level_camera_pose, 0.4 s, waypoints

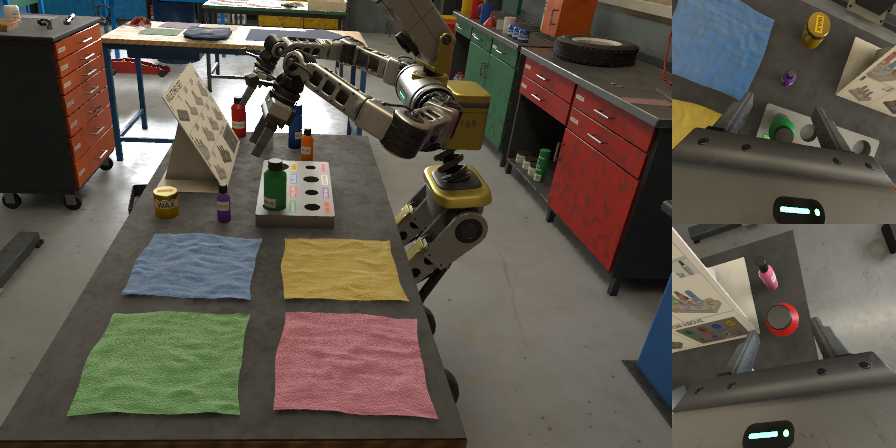R -284 520 1910, -50 87 -2, -5 0 100, 72. L -162 449 1257, -47 88 -9, -18 0 98, 82. Base. Camera 1474, 3 46 89, 100 -6 0
R429630727450587498495500600072 L459612564453588491482500598082 B500500500

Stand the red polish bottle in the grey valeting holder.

R422643727450587498495500600072 L446603556437577486477500597082
